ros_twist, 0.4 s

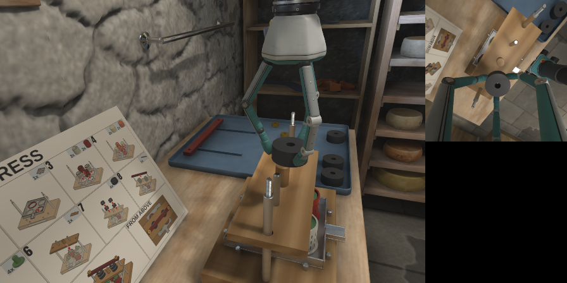R 554 200 233, -1 0 -100, -100 -2 1, 48, tips 0 -28 198, 28 16 199, -26 16 199. Base. Camera 531 621 453, 31 -85 -43, -95 -31 -6

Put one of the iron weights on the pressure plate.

twist: {linear: {x: 0.016, y: 0.024, z: -0.012}, angular: {x: 0.00, y: 0.00, z: 0.00}}
gripper: {position: 0.033}
thumb: {thumb_x: 0.000, thumb_y: 0.000, thumb_z: 0.000}
index: {index_x: -0.001, index_y: 0.001, index_z: -0.002}
middle: {middle_x: 0.001, middle_y: 0.003, middle_z: -0.001}
cmd_vel: {linear: {x: 0.000, y: 0.000}, angular: {z: 0.000}}
